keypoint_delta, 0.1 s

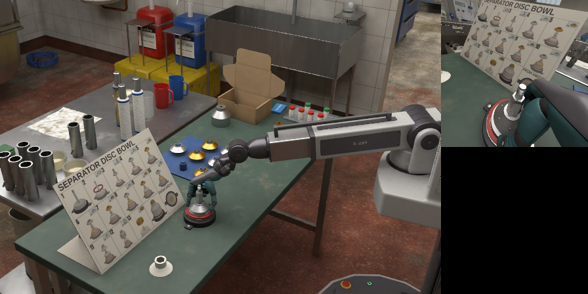R -62 1025 1355, -10 92 -39, -96 2 29, 43, tips 15 2 122, 15 86 123, 7 34 81, -8 30 73, -18 31 65. Base. Camera 1077, 1 51 86, 100 -1 0

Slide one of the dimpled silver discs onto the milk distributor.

R500500500508501497492501502t500496500i500509498m500501504r500500503l500501503
